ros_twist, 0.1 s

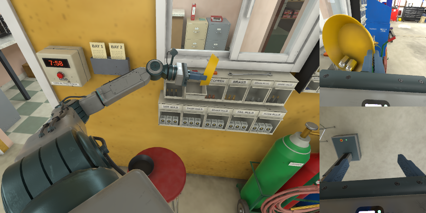R 354 -529 1421, 0 0 -100, 0 -100 0, 110. L 631 433 1233, 76 -64 -13, -65 -76 -5, 3. Camera 107 68 1573, 48 61 -63, 78 -62 0

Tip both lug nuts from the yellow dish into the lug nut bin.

right_twist: {linear: {x: 0.000, y: 0.000, z: 0.000}, angular: {x: 0.00, y: 0.00, z: 0.00}}
right_gripper: {position: 0.110}
left_twist: {linear: {x: -0.020, y: 0.031, z: -0.002}, angular: {x: -0.41, y: -0.25, z: -0.02}}
left_gripper: {position: 0.000}
